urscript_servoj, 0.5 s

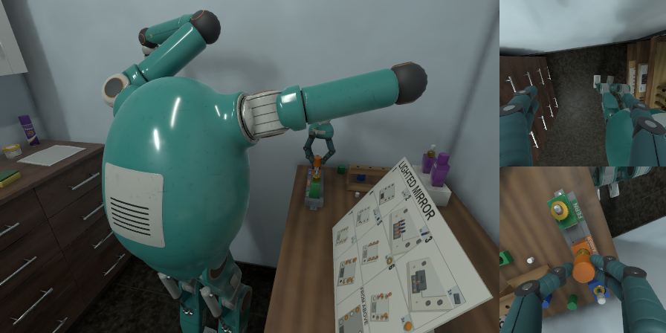R joints 89 92 -84 126 95 -74 -27, 366 -315 130, 0 1 -100, 18 98 1, 23, tips 0 -21 145, 12 18 146, -12 20 146. L joints 154 -9 115 132 -126 -82 7, 283 330 318, 0 0 -100, 0 -100 0, 126, tips 0 75 145, 12 -74 147, -12 -74 147. Torso joints 468. Base. Camera -564 -470 559, 81 38 -45, 42 -91 -3
servoj([1.5579, 1.6115, -1.4577, 2.2009, 1.6556, -1.2859, -0.4751]) # right
rq_move(209) # right
set_thumb([0.000, -0.021, 0.145]) # right
set_index([0.012, 0.018, 0.146]) # right
set_middle([-0.012, 0.020, 0.146]) # right
servoj([2.6808, -0.1641, 2.0051, 2.3009, -2.2035, -1.4270, 0.1234]) # left
rq_move(0) # left
set_thumb([0.000, 0.075, 0.145]) # left
set_index([0.012, -0.074, 0.147]) # left
set_middle([-0.012, -0.074, 0.147]) # left
set_torso([0.468])
set_base([0.000, 0.000, 0.0000])

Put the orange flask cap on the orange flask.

servoj([1.5326, 1.6118, -1.4656, 2.2148, 1.6306, -1.2583, -0.4648]) # right
rq_move(239) # right
set_thumb([0.000, -0.007, 0.140]) # right
set_index([0.012, 0.006, 0.142]) # right
set_middle([-0.012, 0.009, 0.142]) # right
